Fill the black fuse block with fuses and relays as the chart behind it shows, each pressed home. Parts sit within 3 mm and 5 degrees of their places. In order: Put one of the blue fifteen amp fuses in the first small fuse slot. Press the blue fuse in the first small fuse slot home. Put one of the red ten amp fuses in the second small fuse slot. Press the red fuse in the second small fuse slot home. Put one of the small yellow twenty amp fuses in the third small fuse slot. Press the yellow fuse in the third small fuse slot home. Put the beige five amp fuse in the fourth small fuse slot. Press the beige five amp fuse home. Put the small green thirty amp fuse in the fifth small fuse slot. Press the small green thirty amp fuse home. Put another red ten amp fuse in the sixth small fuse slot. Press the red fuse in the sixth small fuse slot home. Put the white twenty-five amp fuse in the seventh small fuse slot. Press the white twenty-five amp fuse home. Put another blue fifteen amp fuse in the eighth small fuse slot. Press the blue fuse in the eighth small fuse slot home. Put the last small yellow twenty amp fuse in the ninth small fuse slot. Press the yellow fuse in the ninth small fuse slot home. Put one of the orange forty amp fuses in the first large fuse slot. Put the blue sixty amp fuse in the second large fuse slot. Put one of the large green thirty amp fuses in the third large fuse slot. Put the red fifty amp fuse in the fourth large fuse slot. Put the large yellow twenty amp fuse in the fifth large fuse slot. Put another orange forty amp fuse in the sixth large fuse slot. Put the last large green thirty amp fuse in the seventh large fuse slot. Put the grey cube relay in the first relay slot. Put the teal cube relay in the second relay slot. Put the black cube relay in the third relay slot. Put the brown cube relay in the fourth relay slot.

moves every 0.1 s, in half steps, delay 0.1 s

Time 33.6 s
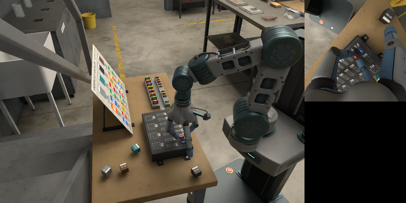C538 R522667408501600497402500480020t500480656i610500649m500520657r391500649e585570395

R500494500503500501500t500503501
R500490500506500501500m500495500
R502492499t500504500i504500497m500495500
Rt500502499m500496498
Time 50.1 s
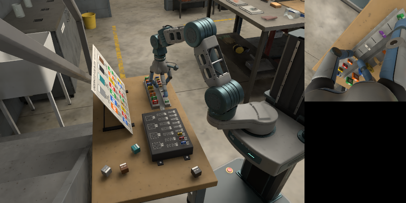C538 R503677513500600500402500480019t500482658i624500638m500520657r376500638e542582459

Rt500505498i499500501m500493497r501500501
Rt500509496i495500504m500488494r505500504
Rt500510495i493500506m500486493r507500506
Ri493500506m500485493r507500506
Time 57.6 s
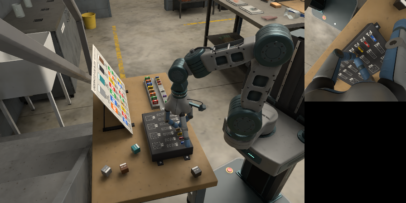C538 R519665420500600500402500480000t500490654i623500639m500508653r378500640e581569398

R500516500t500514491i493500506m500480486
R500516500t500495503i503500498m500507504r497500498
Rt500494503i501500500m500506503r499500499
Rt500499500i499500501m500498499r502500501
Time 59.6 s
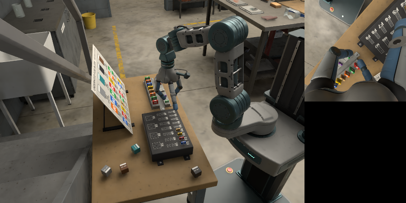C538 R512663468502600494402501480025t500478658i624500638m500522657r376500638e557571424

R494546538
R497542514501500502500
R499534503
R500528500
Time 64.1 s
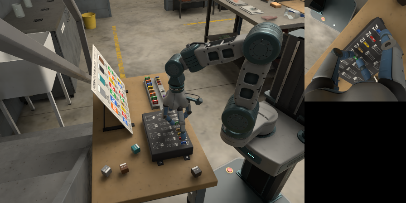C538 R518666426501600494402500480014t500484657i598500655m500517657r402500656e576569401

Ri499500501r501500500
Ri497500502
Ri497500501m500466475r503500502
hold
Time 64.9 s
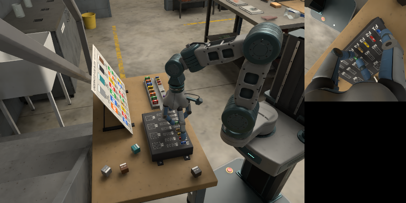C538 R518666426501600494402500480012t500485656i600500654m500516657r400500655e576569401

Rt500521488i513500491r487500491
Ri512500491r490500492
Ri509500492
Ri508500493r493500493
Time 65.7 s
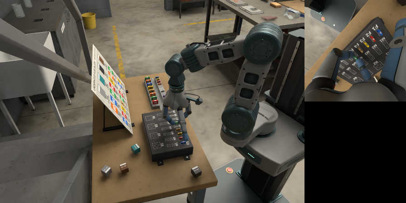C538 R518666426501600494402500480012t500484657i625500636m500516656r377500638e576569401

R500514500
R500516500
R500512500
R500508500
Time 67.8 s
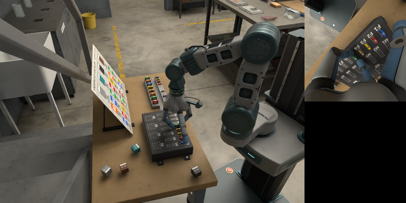C538 R519670426501600494402500480019t500481657i621500639m500519657r377500638e574569402

R498480501506500501500
R499484498506500501500t500499500i501500499m500501500
Rt500498501i500500501m500502501r499500500
hold
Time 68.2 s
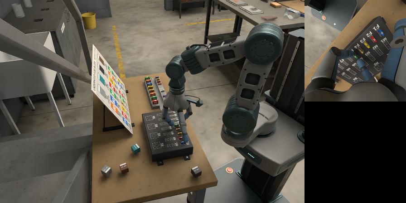C538 R518667426501600496402500480020t500480657i623500638m500520657r377500638e576569401

Ri500500501
R500498500t500505500m500495500
R500494500503500501500
R499490498506500501500t500505500m500495500
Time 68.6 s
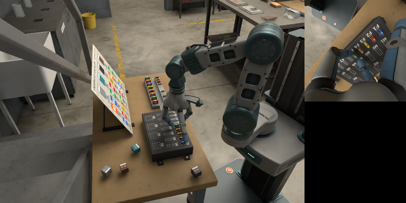C538 R518666426501600497402500480022t500479658i624500638m500521658r376500638e576569401

R499492498506500501500t500505500m500495500
Rt500506497m500492496r501500501
R500502500t500502500m500497500r500500499
R500504500t500506497i499500501m500490495r501500501
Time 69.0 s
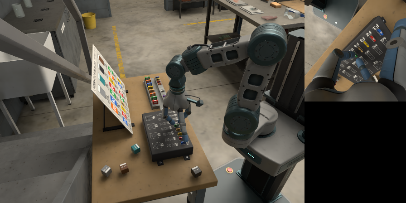C538 R518665426500600500402500480010t500485658i624500638m500515657r376500638e578569400

R500510500t500497501i500500499m500503501r499500499
R501514502t500504498i499500501m500494497r502500502
R501516502t500497501i501500499m500504502r500500499
R498516501t500503499i498500502m500496498r502500501
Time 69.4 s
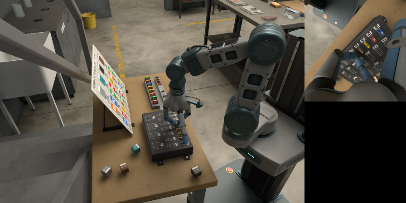C538 R518667426500600500402500480003t500488656i623500639m500510655r376500638e577569400

Rt500506497i494500505m500491495r506500505
Rt500508496m500487493r506500505
Rt500509495i493500505m500486492r507500505
Ri493500505r507500505
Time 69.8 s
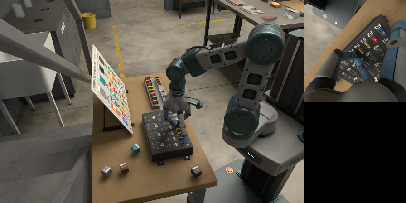C538 R518668426500600500402500480001t500489655i619500642m500509655r381500642e577569400

R498508501i494500504r506500504
R498492511t500504497i499500501m500492495r501500501
R495474528t500495501i506500495m500504500r495500496
R488468561t500489502i509500493m500512502r493500495
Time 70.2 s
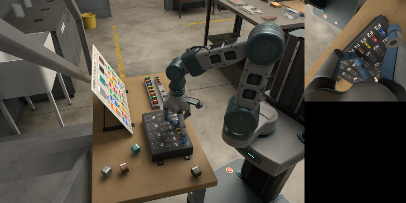C538 R518667427500600500402500480001t500489655i613500647m500509655r387500647e577569400

R485478589t500487503i509500493m500515504r493500495
R481492604t500492502i505500496m500511503
R480498607i503500497r496500497
R482500606r496500497
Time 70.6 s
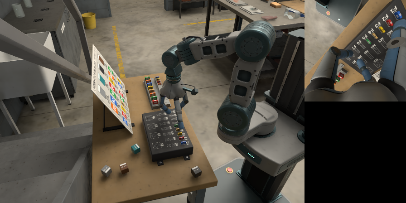C538 R516663441500600500402500480021t500479657i622500640m500519657r380500642e570569407

R480500607
R480500607
R482500606
R481500604e456514568
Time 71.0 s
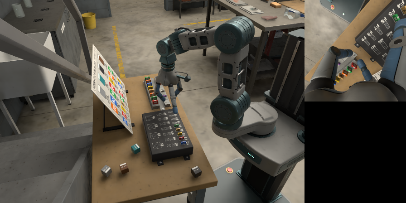C538 R511662467501600499402500480025t500477657i624500638m500522657r376500638e559570421

R480500607
R480500607
R480500607
R482502606
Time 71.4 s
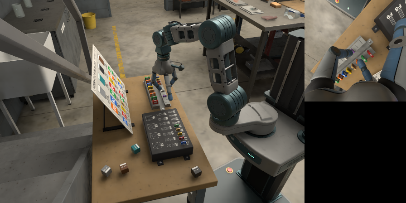C538 R508662487501600499402501480025t500477657i624500638m500522657r376500638e550574438

R481502604
R481506604
R482514602
R486532579
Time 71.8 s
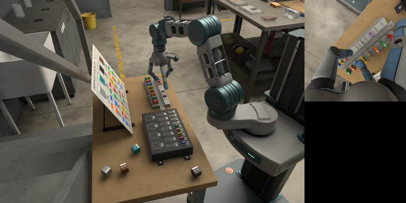C538 R503663510501600499402501480025t500477657i624500638m500522657r376500638e544579457

R491548552
R494548523
R497538507
R500530500
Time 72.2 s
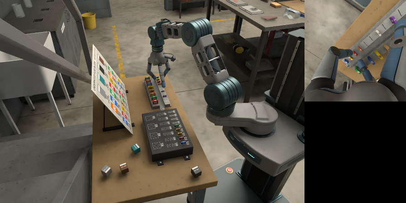C538 R501671525501600499402501480025t500477657i624500638m500522657r376500638e540586469

R501524497
R501516497
hold
hold
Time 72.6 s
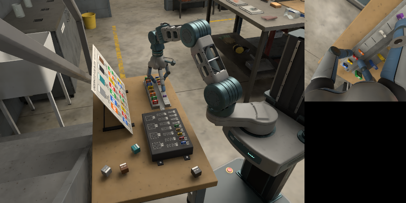C538 R501677525500600500402500480025t500477657i624500638m500522657r376500638e539587469

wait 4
Rt500505500m500496500
R502500499
Rt500505500m500495500
Rt500502499m500497499
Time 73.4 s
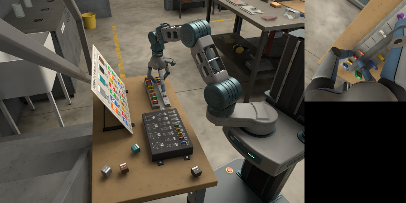C538 R501677525500600500402500480022t500480658i624500638m500521657r376500638e539587469

Rt500505498i499500501m500492497r502500502
Rt500508496i496500503m500487494r506500505
Rt500509495i494500505m500486492r507500506
Rt500509496i493500505m500486493r507500506
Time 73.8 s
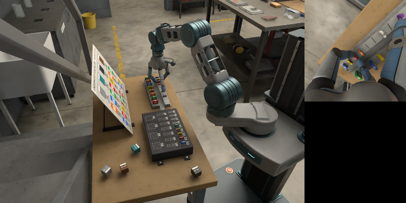C538 R501677525500600500402500480014t500483657i623500639m500517657r378500640e539587469

R500496500t500509496i493500505r507500505
R500482500i494500505r507500505
R501464497i495500504r507500505
R505444482i495500504r507500505
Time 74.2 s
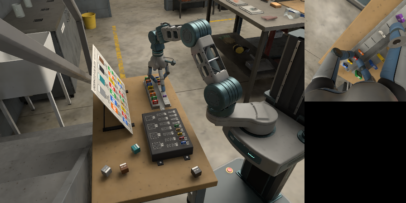C538 R501675525500600500402500480014t500484657i615500645m500517657r386500647e539586469

R508434461i493500504r507500505
R512450429i493500504r506500504
R516476402i494500504r503500502
R518492391
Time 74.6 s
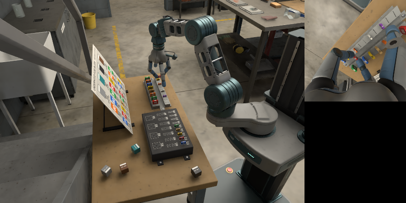C538 R502664519500600500402500480014t500484657i609500649m500517657r393500652e543580460

R518498391i496500502r499500499
R520500393i495500503
R521500392
R520500390i496500502r503500501
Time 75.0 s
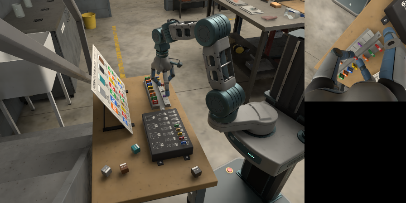C538 R506663493500600501402500480014t500484657i603500652m500517657r395500652e550574440

R518500391i496500502r504500502
R518498391r505500502
R520498390r505500503
R521500392
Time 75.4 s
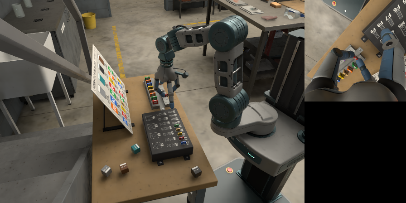C538 R510663473500600501402500480014t500484657i599500655m500517657r397500653e559570423

R520500393
R518500394e543498435
R517502397
R517506414m500486493r499500499
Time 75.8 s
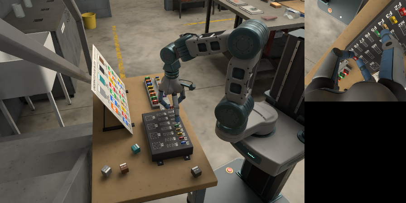C538 R515663447500600501402500480014t500484657i598500655m500517657r401500656e569569407

R510510440
R505512468
R503512486r502500500
R499508498
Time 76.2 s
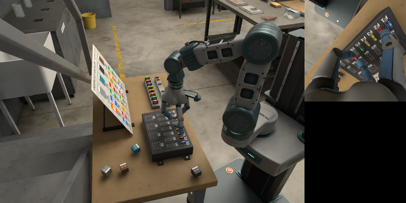C538 R517664432500600500402500480014t500484657i598500655m500517657r401500655e575569401

hold
R500500500
hold
Rt500511494i501500500m500482490r498500500
Rt500518490i502500499m500472482r497500499
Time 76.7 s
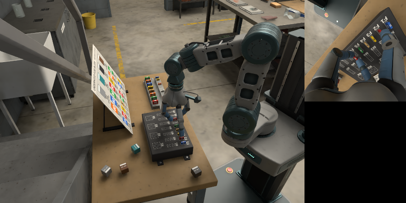C538 R517665432500600500402500480014t500484657i598500655m500517657r403500655e575569401

Rt500522487i501500500m500467477r498500500
Rm500466476r501500500
Ri499500501
Ri498500501
hold
Rt500520489i509500494r491500495
Ri514500492r486500492
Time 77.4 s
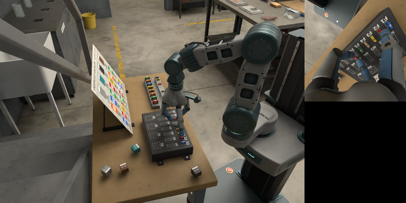C538 R517665432500600500402500480012t500485656i598500656m500516656r402500655e575569401

Ri514500492r486500492
Ri514500491r486500491
Ri512500491m500467477r487500490
Rr487500490
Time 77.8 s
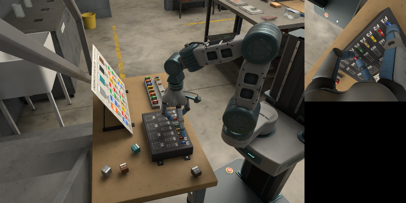C538 R517665432500600500402500480012t500484657i612500647m500516656r388500647e575569401

Ri508500493r490500491
Ri507500494
hold
hold
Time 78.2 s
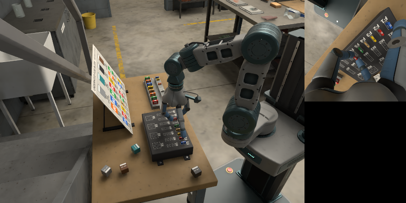C538 R517665432500600500402500480012t500484657i622500640m500516656r376500637e575569401

R500508500
R498516501
R498516501
R500510500
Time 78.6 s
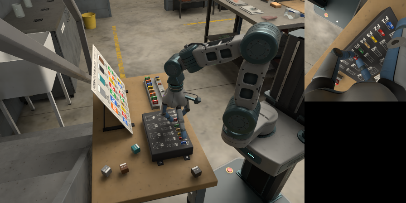C538 R517667432500600500402500480012t500484657i626500636m500516656r376500637e574569402

R502508499
R502510499
R500512500
R500514500
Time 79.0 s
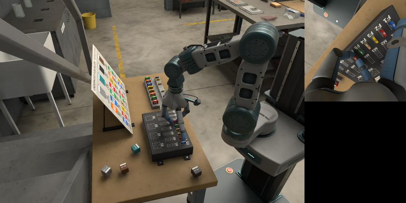C538 R517669432500600500402500480012t500484657i626500636m500516656r376500638e573569402

R502516499
R502516499
hold
Rt500514493i503500497
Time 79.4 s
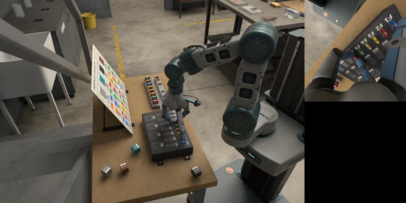C538 R517670432500600500402500480012t500484656i626500636m500516656r376500638e573569402

hold
hold
R501508497t500507496i499500500m500482490r499500499
R502504499t500501500i498500502m500501500r499500500
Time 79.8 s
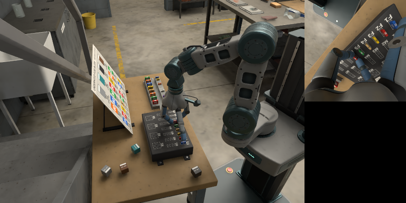C538 R517670432500600500402500480012t500484656i629500633m500515656r376500638e572569403

R502502499t500498500m500503500r499500500
R502500499t500497500i498500502m500503500r501500500
Rt500498500i500500501r500500499
R500498500m500501500
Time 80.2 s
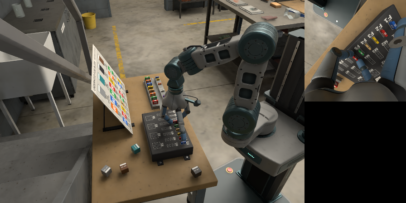C538 R517670432500600500402500480018t500481657i626500636m500519656r376500638e573569402

R500488500r501500500
R500478500r499500499
R500484500t500499500r498500499
R500494500t500498500i499500501m500501500r498500499
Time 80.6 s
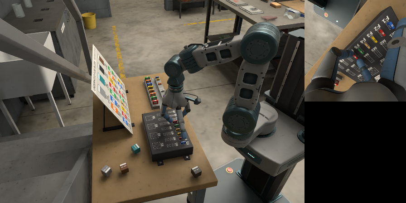C538 R517667432500600500402500480019t500481657i627500635m500519656r379500639e574569402

Ri498500502m500502501
Rt500498501r499500500
Rt500503501i498500502m500497501
R498494501
R498490501t500505500m500495500
